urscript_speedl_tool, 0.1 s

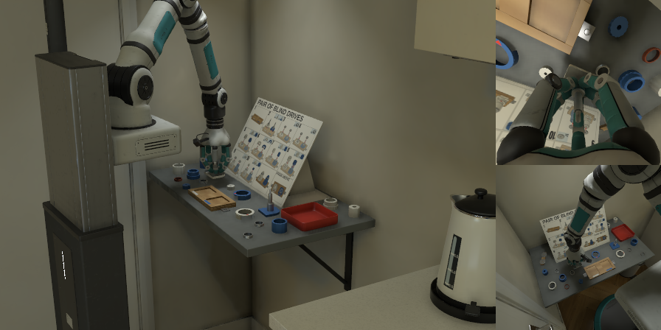R -116 732 2209, 0 100 1, 0 -1 100, 16, tips 0 -15 147, 14 -5 146, 10 13 146, -10 14 147, -16 -5 146. Base. Camera 792, 0 31 95, 100 1 0

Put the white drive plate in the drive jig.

speedl(in_tool([0.080, -0.249, -0.020, 0.00, 0.00, 0.00]), a=5)
rq_move(253)
set_thumb([0.000, 0.000, 0.000])
set_index([0.000, 0.000, 0.000])
set_middle([0.000, 0.000, 0.000])
set_ring([0.000, 0.000, 0.000])
set_little([0.000, 0.000, 0.000])
set_base([0.000, 0.000, 0.00])
